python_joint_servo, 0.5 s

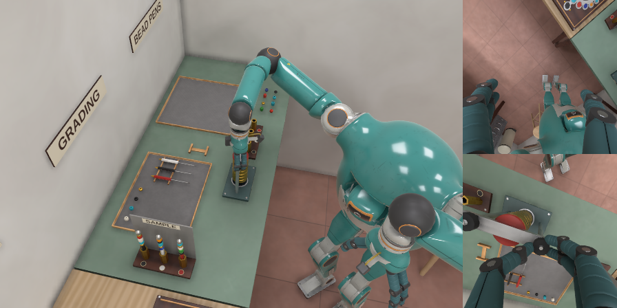R joints 75 104 -46 123 107 -89 -26, 377 -364 190, 0 0 -100, 38 93 0, 16, tips 0 -17 145, 12 15 146, -12 17 146. L joints 143 72 -80 87 -56 115 -36, 431 218 444, 0 0 -100, 0 -100 0, 126, tips 0 75 145, 12 -74 147, -12 -74 147. Torso joints 435. Base. Camera 878 341 1222, -37 -55 -75, -84 54 2
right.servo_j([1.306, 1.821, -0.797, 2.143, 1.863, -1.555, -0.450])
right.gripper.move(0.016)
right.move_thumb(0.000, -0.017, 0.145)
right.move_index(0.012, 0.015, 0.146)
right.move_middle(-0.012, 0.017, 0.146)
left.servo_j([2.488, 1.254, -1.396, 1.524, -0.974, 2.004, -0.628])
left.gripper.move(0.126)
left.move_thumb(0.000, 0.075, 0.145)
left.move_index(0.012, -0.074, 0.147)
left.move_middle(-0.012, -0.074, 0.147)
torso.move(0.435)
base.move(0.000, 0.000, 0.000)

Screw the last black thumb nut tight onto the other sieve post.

right.servo_j([1.299, 1.819, -0.784, 2.148, 1.860, -1.561, 0.655])
right.gripper.move(0.001)
right.move_thumb(0.000, 0.014, 0.128)
right.move_index(0.012, -0.008, 0.135)
right.move_middle(-0.012, -0.009, 0.134)
